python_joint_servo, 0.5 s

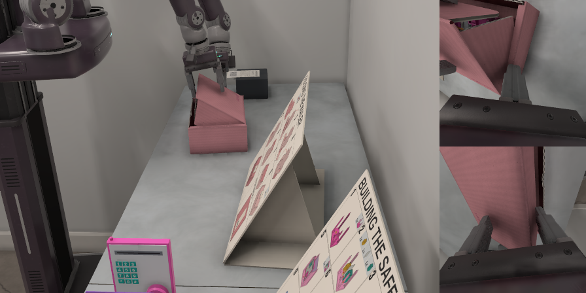R joints -32 31 46 79 -4 15 -53, 422 34 133, 15 7 -99, -99 1 -15, 75. L joints 5 48 37 76 54 33 -53, 463 122 89, 1 -44 -90, 0 90 -44, 0. Torso joints 804. Base. Camera 476 -1529 666, -2 91 -42, 100 -1 -5
right.servo_j([-0.562, 0.544, 0.796, 1.380, -0.078, 0.255, -0.926])
right.gripper.move(0.075)
left.servo_j([0.079, 0.844, 0.637, 1.319, 0.936, 0.583, -0.933])
left.gripper.move(0.000)
torso.move(0.804)
base.move(0.000, 0.000, 0.000)

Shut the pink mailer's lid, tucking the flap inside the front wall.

right.servo_j([-0.541, 0.584, 0.788, 1.356, 0.003, 0.240, -1.021])
right.gripper.move(0.088)
left.servo_j([0.073, 0.852, 0.643, 1.313, 0.943, 0.569, -0.940])
